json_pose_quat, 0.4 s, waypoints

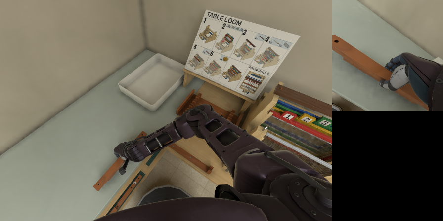R 346 160 799, -12 13 -99, 72 69 0, 24, tips 12 20 104, 20 56 105, 5 57 105, -8 34 51, -17 33 46. Base. Head -10 56. Camera 121 -13 1487, 55 -10 -83, -17 -99 0
{"arm": {"position": [0.346, 0.160, 0.799], "rotation": [0.078, -0.389, -0.917, -0.035], "gripper": 0.024, "thumb": [0.012, 0.020, 0.104], "index": [0.020, 0.056, 0.105], "middle": [0.005, 0.057, 0.105], "ring": [-0.008, 0.034, 0.051], "little": [-0.017, 0.033, 0.046]}, "base": [0.000, 0.000, 0.000], "head": [-0.172, 0.975]}

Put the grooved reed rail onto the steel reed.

{"arm": {"position": [0.373, 0.125, 0.878], "rotation": [0.077, -0.417, -0.905, -0.038], "gripper": 0.009, "thumb": [0.014, 0.029, 0.102], "index": [0.019, 0.050, 0.104], "middle": [0.005, 0.052, 0.104], "ring": [-0.008, 0.034, 0.049], "little": [-0.017, 0.033, 0.044]}}
